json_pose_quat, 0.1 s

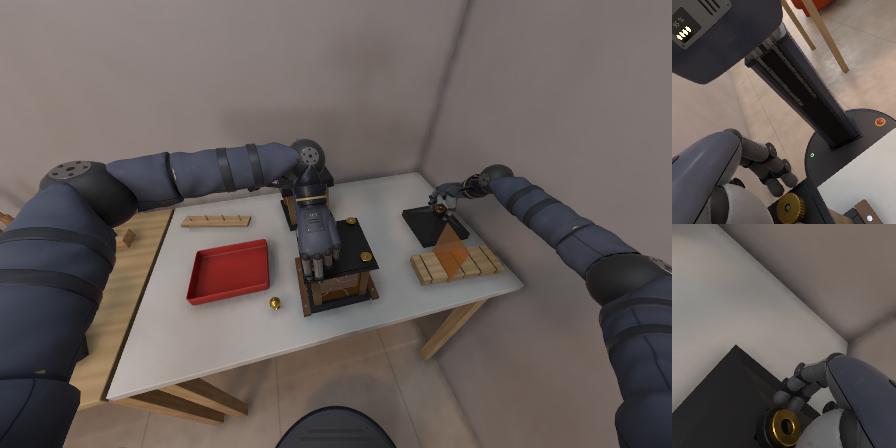R 712 -351 76, 2 0 -100, 95 31 2, 47, tips 15 16 124, 24 78 125, 6 78 126, -10 40 66, -22 39 60. L 414 49 181, 0 -2 -100, 98 19 -1, 31, tips 16 -24 125, 24 -70 126, 7 -70 126, -10 -40 66, -21 -39 59. Base. Head 0 45. Camera 132 0 590, 71 0 -71, 0 -100 0
{"right": {"position": [0.712, -0.351, 0.076], "rotation": [0.008, 0.586, 0.810, 0.005], "gripper": 0.047, "thumb": [0.015, 0.016, 0.124], "index": [0.024, 0.078, 0.125], "middle": [0.006, 0.078, 0.126], "ring": [-0.010, 0.040, 0.066], "little": [-0.022, 0.039, 0.060]}, "left": {"position": [0.414, 0.049, 0.181], "rotation": [0.003, 0.637, 0.771, -0.007], "gripper": 0.031, "thumb": [0.016, -0.024, 0.125], "index": [0.024, -0.070, 0.126], "middle": [0.007, -0.070, 0.126], "ring": [-0.010, -0.040, 0.066], "little": [-0.021, -0.039, 0.059]}, "base": [0.000, 0.000, 0.000], "head": [0.001, 0.782]}

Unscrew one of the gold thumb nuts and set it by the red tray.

{"right": {"middle": [0.006, 0.079, 0.126], "little": [-0.021, 0.039, 0.060]}, "left": {"position": [0.414, 0.049, 0.180], "rotation": [0.004, 0.796, 0.605, 0.001], "gripper": 0.019, "thumb": [0.015, -0.030, 0.125], "index": [0.024, -0.063, 0.126], "middle": [0.007, -0.064, 0.126], "little": [-0.022, -0.039, 0.059]}}
